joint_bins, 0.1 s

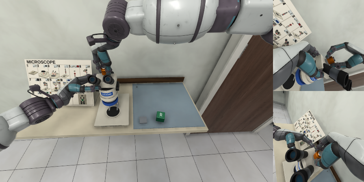R joints 135 27 -98 106 76 -57 48, 712 120 1051, 0 0 -100, 77 63 0, 23, tips 20 33 153, 35 78 155, 9 76 155. L joints 59 69 -47 120 33 -1 129, 684 166 997, 16 -99 0, -98 -16 13, 74, tips 18 -20 156, 33 -111 157, 9 -118 154. Torso joints 398. Base. Head -3 43. Camera 231 -4 1354, 73 -4 -68, -5 -100 0

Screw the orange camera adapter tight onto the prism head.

128 128 128 128 128 128 128 18 128 128 128 128 128 128 128 128 128 128 128 128 128 128 128 128 128 128 128 128 128 128 128 128 128 128 128 128 128 128 128 128
